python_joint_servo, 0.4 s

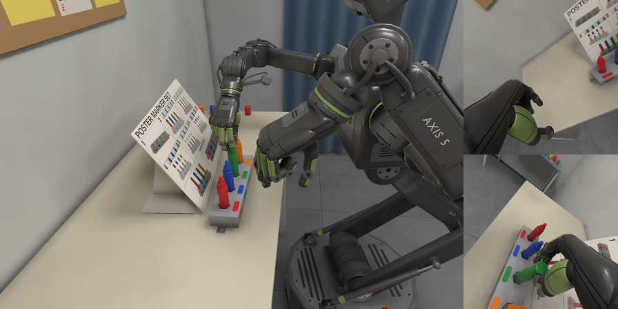R joints 100 25 -86 102 96 -59 9, 437 50 151, 0 2 -100, 35 94 2, 19, tips 15 30 124, 24 62 125, 6 64 125, -10 43 56, -22 42 51. L joints 130 88 -79 108 98 -103 18, 340 431 301, 0 0 -100, -100 9 0, 27, tips 15 -17 125, 15 -75 125, 6 -44 74, -10 -41 66, -21 -39 59. Torso joints 276. Base. Camera 399 817 599, 5 -85 -53, -100 0 -8
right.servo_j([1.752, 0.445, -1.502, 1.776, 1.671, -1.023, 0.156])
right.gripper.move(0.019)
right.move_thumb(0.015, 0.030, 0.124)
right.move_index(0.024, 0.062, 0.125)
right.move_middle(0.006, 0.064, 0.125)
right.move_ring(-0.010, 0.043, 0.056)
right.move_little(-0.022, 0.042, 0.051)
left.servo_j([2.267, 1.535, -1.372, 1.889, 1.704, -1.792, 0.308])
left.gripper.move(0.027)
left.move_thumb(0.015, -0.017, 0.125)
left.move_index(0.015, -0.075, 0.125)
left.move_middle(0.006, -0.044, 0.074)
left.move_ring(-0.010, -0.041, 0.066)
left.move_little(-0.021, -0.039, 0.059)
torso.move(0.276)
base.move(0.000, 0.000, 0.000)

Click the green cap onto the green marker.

right.servo_j([1.742, 0.445, -1.509, 1.781, 1.655, -1.014, 0.166])
right.gripper.move(0.021)
right.move_thumb(0.015, 0.027, 0.124)
right.move_index(0.024, 0.065, 0.125)
right.move_middle(0.006, 0.067, 0.125)
right.move_little(-0.021, 0.042, 0.051)
left.move_index(0.015, -0.076, 0.125)
left.move_ring(-0.010, -0.041, 0.065)
